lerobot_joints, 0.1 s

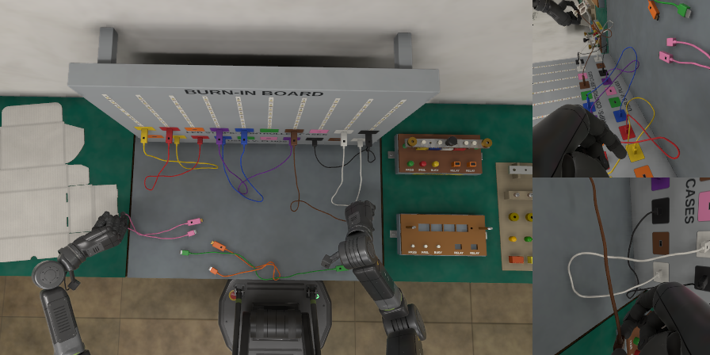R joints 19 20 -27 121 -5 -107 -14, 414 -240 146, 0 -64 -77, 89 35 -29, 4, tips 17 33 106, 18 60 109, 6 45 63, -10 43 56, -22 42 51. L joints -15 51 27 90 108 -67 -135, 411 481 163, 81 0 -59, 0 100 -1, 17, tips 15 -24 124, 15 -69 125, 6 -43 74, -10 -40 66, -21 -39 60. Torso joints 383. Base. Camera 383 61 1275, 13 -1 -99, 1 -100 1
{"right_j1.pos": 18.9, "right_j2.pos": 19.9, "right_j3.pos": -27.0, "right_j4.pos": 120.5, "right_j5.pos": -5.0, "right_j6.pos": -106.6, "right_j7.pos": -14.1, "right_grip.pos": 4, "right_thumb_x.pos": 17.5, "right_thumb_y.pos": 33.1, "right_thumb_z.pos": 106.4, "right_index_x.pos": 18.4, "right_index_y.pos": 59.5, "right_index_z.pos": 108.5, "right_middle_x.pos": 6.4, "right_middle_y.pos": 44.6, "right_middle_z.pos": 62.7, "right_ring_x.pos": -10.1, "right_ring_y.pos": 42.6, "right_ring_z.pos": 55.8, "right_little_x.pos": -22.0, "right_little_y.pos": 42.0, "right_little_z.pos": 50.5, "left_j1.pos": -14.6, "left_j2.pos": 51.1, "left_j3.pos": 26.8, "left_j4.pos": 90.0, "left_j5.pos": 108.4, "left_j6.pos": -66.8, "left_j7.pos": -134.8, "left_grip.pos": 18, "left_thumb_x.pos": 15.4, "left_thumb_y.pos": -24.5, "left_thumb_z.pos": 124.5, "left_index_x.pos": 15.1, "left_index_y.pos": -69.2, "left_index_z.pos": 125.1, "left_middle_x.pos": 6.1, "left_middle_y.pos": -43.4, "left_middle_z.pos": 73.9, "left_ring_x.pos": -9.7, "left_ring_y.pos": -40.0, "left_ring_z.pos": 66.0, "left_little_x.pos": -21.1, "left_little_y.pos": -38.9, "left_little_z.pos": 59.7, "t1.pos": 382.8, "forward.pos": 0.0, "left.pos": 0.0, "turn_left.pos": 0.0}

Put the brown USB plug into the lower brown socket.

{"right_j1.pos": 20.0, "right_j2.pos": 22.7, "right_j3.pos": -25.4, "right_j4.pos": 123.5, "right_j5.pos": 3.2, "right_j6.pos": -104.9, "right_j7.pos": -21.5, "right_grip.pos": 1, "right_thumb_x.pos": 18.4, "right_thumb_y.pos": 42.7, "right_thumb_z.pos": 101.8, "right_index_x.pos": 20.2, "right_index_y.pos": 50.1, "right_index_z.pos": 102.9, "right_middle_x.pos": 6.4, "right_middle_y.pos": 44.1, "right_middle_z.pos": 63.1, "right_ring_x.pos": -10.3, "right_ring_y.pos": 42.8, "right_ring_z.pos": 55.6, "right_little_x.pos": -21.5, "right_little_y.pos": 41.9, "right_little_z.pos": 50.9, "left_j1.pos": -14.6, "left_j2.pos": 51.1, "left_j3.pos": 26.8, "left_j4.pos": 90.0, "left_j5.pos": 108.4, "left_j6.pos": -66.8, "left_j7.pos": -134.8, "left_grip.pos": 17, "left_thumb_x.pos": 15.7, "left_thumb_y.pos": -24.2, "left_thumb_z.pos": 124.2, "left_index_x.pos": 15.3, "left_index_y.pos": -69.3, "left_index_z.pos": 125.4, "left_middle_x.pos": 6.1, "left_middle_y.pos": -42.9, "left_middle_z.pos": 73.5, "left_ring_x.pos": -9.7, "left_ring_y.pos": -40.0, "left_ring_z.pos": 66.1, "left_little_x.pos": -20.9, "left_little_y.pos": -38.8, "left_little_z.pos": 59.7, "t1.pos": 382.8, "forward.pos": 0.0, "left.pos": 0.0, "turn_left.pos": 0.0}
